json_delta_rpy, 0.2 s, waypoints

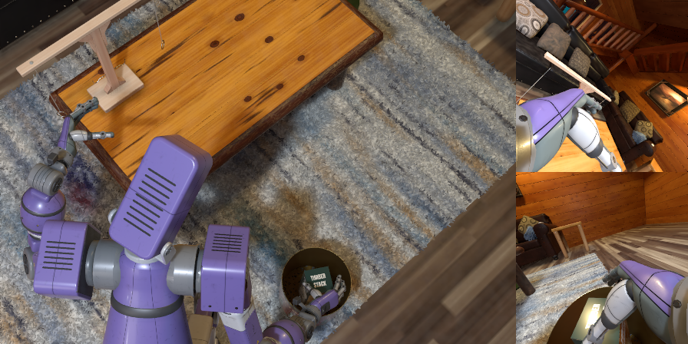R 252 -481 336, 75 12 -66, 21 -97 7, 96, tips 15 -13 123, 21 106 124, 4 106 126, -13 106 122. L 524 189 901, 52 -85 -10, -85 -53 3, 96, tips 15 12 123, 21 -106 124, 4 -106 125, -13 -107 122. Camera -223 -265 2392, 39 1 -92, 7 -100 2

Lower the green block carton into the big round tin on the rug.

{"right": {"position": {"x": -24.4, "y": -7.0, "z": 40.0}, "rotation": {"roll": 0.0, "pitch": -0.2, "yaw": 0.1}, "thumb": {"thumb_x": 0.3, "thumb_y": 1.1, "thumb_z": -0.1}, "index": {"index_x": -0.2, "index_y": -0.2, "index_z": -0.3}, "middle": {"middle_x": 0.0, "middle_y": 0.3, "middle_z": -0.7}, "ring": {"ring_x": 0.1, "ring_y": 0.1, "ring_z": 0.0}}, "left": {"position": {"x": 0.0, "y": -0.2, "z": 0.1}, "rotation": {"roll": 0.0, "pitch": -0.2, "yaw": 0.0}}}
